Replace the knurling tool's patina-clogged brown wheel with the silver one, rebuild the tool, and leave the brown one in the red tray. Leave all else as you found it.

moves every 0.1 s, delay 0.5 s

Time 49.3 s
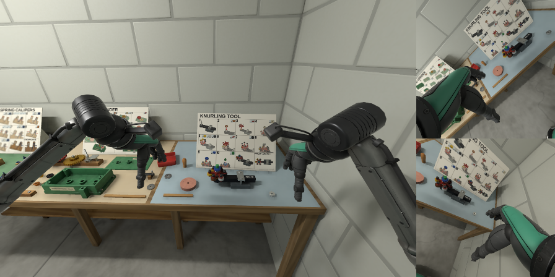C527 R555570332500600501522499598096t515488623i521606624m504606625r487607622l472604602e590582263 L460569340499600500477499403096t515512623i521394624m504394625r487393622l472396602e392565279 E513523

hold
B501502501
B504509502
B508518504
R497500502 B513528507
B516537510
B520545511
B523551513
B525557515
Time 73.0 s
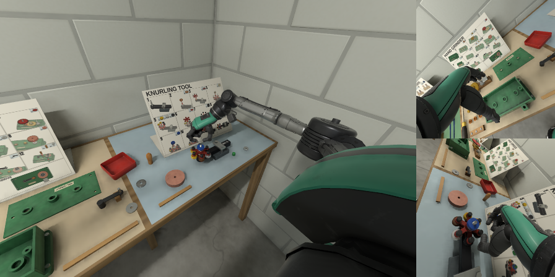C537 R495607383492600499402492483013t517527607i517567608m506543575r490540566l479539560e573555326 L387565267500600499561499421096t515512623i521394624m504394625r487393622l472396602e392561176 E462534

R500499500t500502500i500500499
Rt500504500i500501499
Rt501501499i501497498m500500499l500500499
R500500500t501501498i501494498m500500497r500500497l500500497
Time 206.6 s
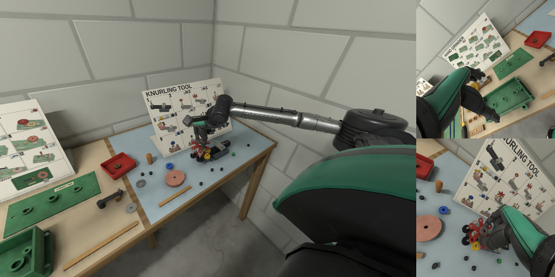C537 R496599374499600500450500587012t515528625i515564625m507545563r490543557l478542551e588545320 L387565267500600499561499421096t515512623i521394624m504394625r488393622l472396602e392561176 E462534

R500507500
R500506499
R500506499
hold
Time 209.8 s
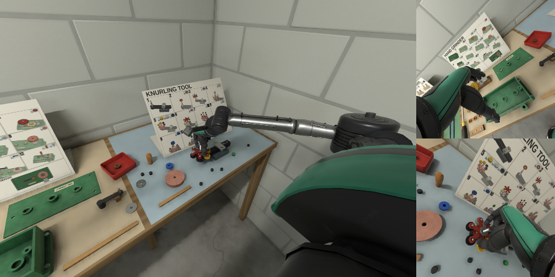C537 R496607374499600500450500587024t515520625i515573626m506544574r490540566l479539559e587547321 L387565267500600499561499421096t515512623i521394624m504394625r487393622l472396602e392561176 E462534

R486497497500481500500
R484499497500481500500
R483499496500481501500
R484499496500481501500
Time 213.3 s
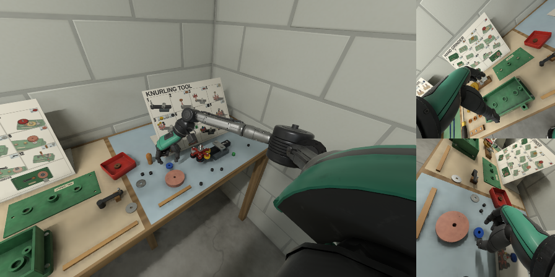C537 R464620366500600500403500474027t515518625i515576626m506544574r490540566l479539559e555563329 L387565267500600499561499421096t515512623i521394624m504394625r487393622l472396602e392561176 E462534

Rt501516495i502484495l501500497
Ri502485496m500500497r500500497l501500497
Rm500500497r500500497l501501498
Rt502515496m500500497r500500497l501500498
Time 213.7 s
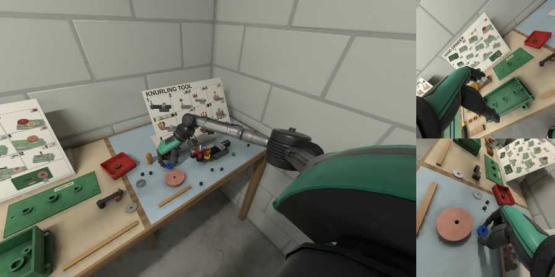C537 R464623366500600500403500475014t515527625i515567626m506544574r490540566l479539559e555564329 L387565267500600499561499421096t515512623i521394624m504394625r487393622l472396602e392561176 E462534

Rm500500497r500500497l500500498
hold
Rm500500497r500501497l500500498
hold
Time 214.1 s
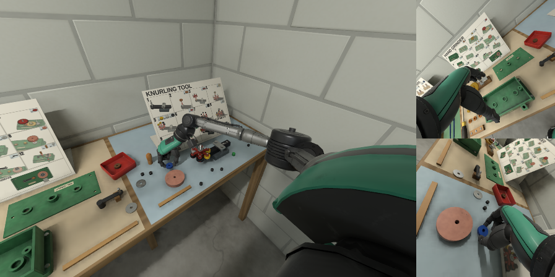C537 R464623366500600500403500474013t515527624i516566625m506544570r490540562l479539556e555564329 L387565267500600499561499421096t515512623i521394624m504394625r487393622l472396602e392561176 E462534

Rm500500497l500501498
hold
Rm500501498r499501499l500501499
hold
hold
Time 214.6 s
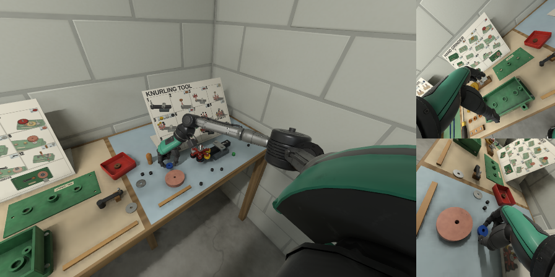C537 R464623366500600500403500474013t515527624i516566625m506544566r490540558l479539553e555564329 L387565267500600499561499421096t515512623i521394624m504394625r488393622l472396602e392561176 E462534

R500498500r500502499l500501499
R500494500
R500483500e503491504
R500472500
R501460500
R503453500
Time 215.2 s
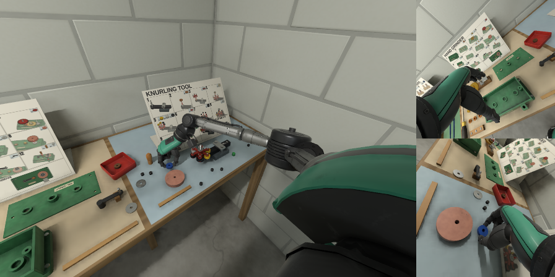C537 R464623366500600500403500474013t515527624i516566625m506545563r490541557l478541552e555564329 L387565267500600499561499421096t515512623i521394624m504394625r487393622l472396602e392561176 E462534

R514454503500503500500
R526462506500506499500
R539474510500510499500
R546486511499512500500
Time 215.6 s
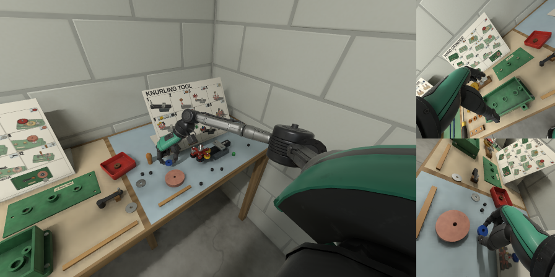C537 R464615366500600500403500474013t515528624i516566625m506545563r490543556l478542551e557560330 L387565267500600499561499421096t515512623i521394624m504394625r487393622l472396602e392561176 E462534

R550493512499513500500e541484487
R548494511500512500500
R540494509500510500500
R530496507499507500500
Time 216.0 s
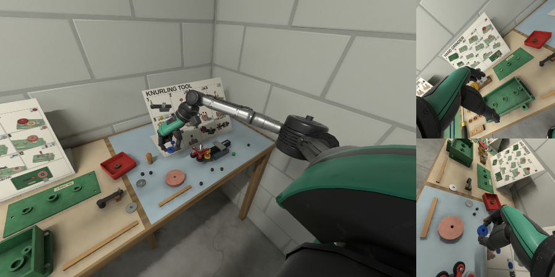C537 R471598368500600501402500480013t515528624i516566625m506545563r490543556l478542551e566553330 L387565267500600499561499421096t515512623i521394624m504394625r487393622l472396602e392561176 E462534

R516498504
R505499502500501500500
hold
R500500500
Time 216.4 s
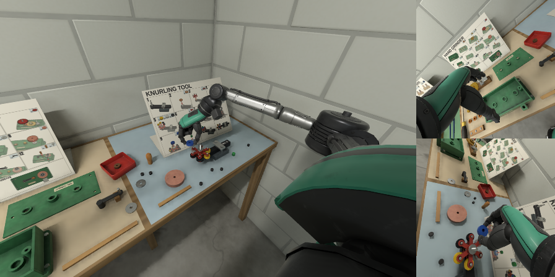C537 R491595373500600501400500498013t515528624i516566625m506545563r490543556l478542551e582547324 L387565267500600499561499421096t515512623i521394624m504394625r488393622l472396602e391561176 E462534

hold
hold
R501503501
R501506502
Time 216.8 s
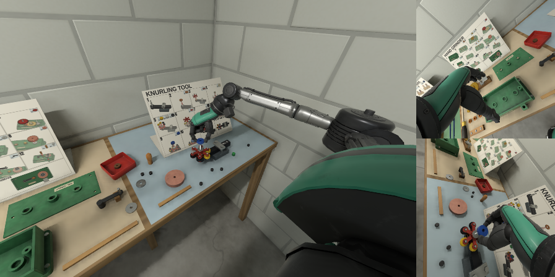C537 R496594374499600500400499502013t515528624i516566625m506545563r490543556l478542551e585546323 L387565267500600499561499421096t515512623i521394624m504394625r487393622l472396602e392561176 E462534

R500507502
R500506501
R500505500
R500504500
R500503500t503515496
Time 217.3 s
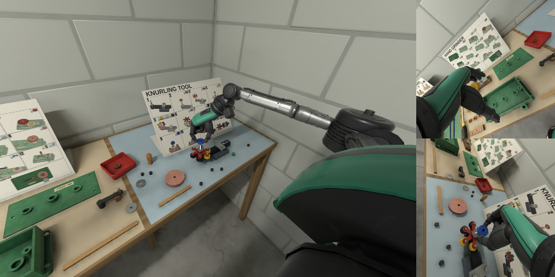C537 R497596375500600500400500502013t515528624i516566625m506545563r490543556l478542551e584546323 L387565267500600499561499421096t515512623i521394624m504394625r487393622l472396602e392561176 E462534

R500501500
hold
hold
R500500500500508500500
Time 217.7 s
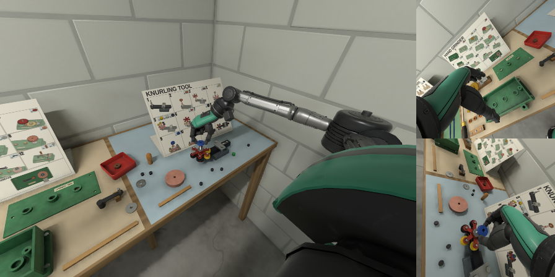C537 R497598375500600500400500502013t515528624i516566625m506545563r490543556l478542551e584547323 L387565267500600499561499421096t515512623i521394624m504394625r487393622l472396602e392561176 E462534

R500502500500516500500
R500503499500520500500
R500503499500520500500
R500503500500519500500
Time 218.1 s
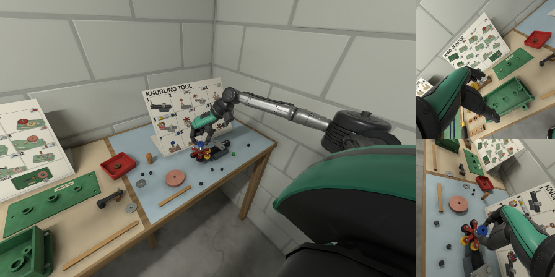C537 R497598375500600500400500502013t517527624i516566625m506545563r490543556l478542551e584547323 L387565267500600499561499421096t515512623i521394624m504394625r487393622l472396602e392561176 E462534

R500503500500519500500
R501504500500520499500
R501504500501520499500
R500503500501520500500t500515496
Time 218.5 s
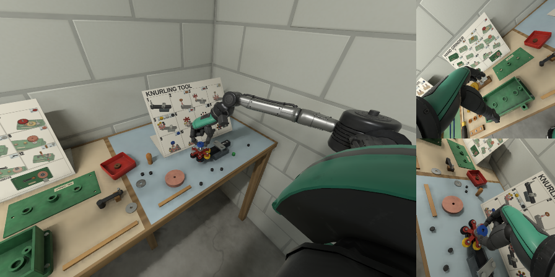C537 R497600375500600500404500527013t517527624i516566625m506545563r490543556l478542551e588545321 L387565267500600499561499421096t515512623i521394624m504394625r487393622l472396602e392561176 E462534

R500502500500520500500
R500502500500520500500
R500501500500520500500
R500501500500519500500
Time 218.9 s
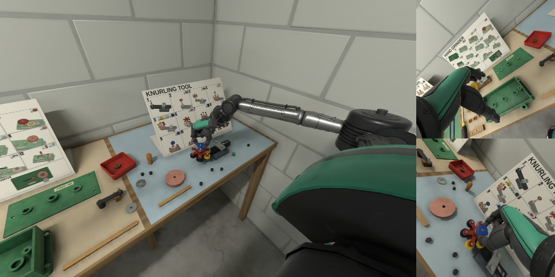C537 R497601375500600500413500549013t517527624i516566625m506545563r490543556l478542551e589544320 L387565267500600499561499421096t515512623i521394624m504394625r487393622l472396602e392561176 E462534

R500501501500519500500
R500501501500520500500
R501500501500519500500
R500500501500512499500
